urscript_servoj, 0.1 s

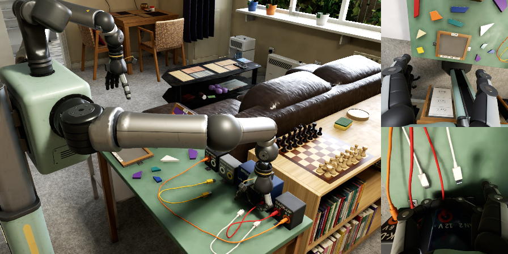R joints 95 48 -120 71 -70 13 26, 564 -435 36, -7 0 -100, 4 100 -1, 0, tips 0 -11 129, 23 78 145, 0 7 131, -23 89 140. L joints 148 47 -130 128 -74 33 -108, 413 254 300, 0 0 -100, 0 -100 0, 126, tips 0 76 145, 23 -74 147, 0 -74 147, -23 -74 147. Torso joints 688. Base. Camera -177 -974 857, 55 68 -49, 78 -63 0
servoj([1.6645, 0.8412, -2.0949, 1.2473, -1.2243, 0.2241, 0.4618]) # right
rq_move(255) # right
set_thumb([0.000, -0.011, 0.129]) # right
set_index([0.023, 0.078, 0.145]) # right
set_middle([0.000, 0.007, 0.131]) # right
set_ring([-0.023, 0.089, 0.140]) # right
servoj([2.5890, 0.8277, -2.2608, 2.2312, -1.2854, 0.5777, -1.8874]) # left
rq_move(0) # left
set_thumb([0.000, 0.076, 0.145]) # left
set_index([0.023, -0.074, 0.147]) # left
set_middle([0.000, -0.074, 0.147]) # left
set_ring([-0.023, -0.074, 0.147]) # left
set_torso([0.688])
set_base([0.000, 0.000, 0.0000])

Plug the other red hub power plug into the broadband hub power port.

servoj([1.6687, 0.8564, -2.0865, 1.2682, -1.1988, 0.1994, 0.4660]) # right
set_thumb([0.000, -0.002, 0.123]) # right
set_middle([0.000, -0.008, 0.121]) # right
servoj([2.5870, 0.8265, -2.2617, 2.2285, -1.2847, 0.5766, -1.8890]) # left
set_base([0.000, 0.000, 0.0001])
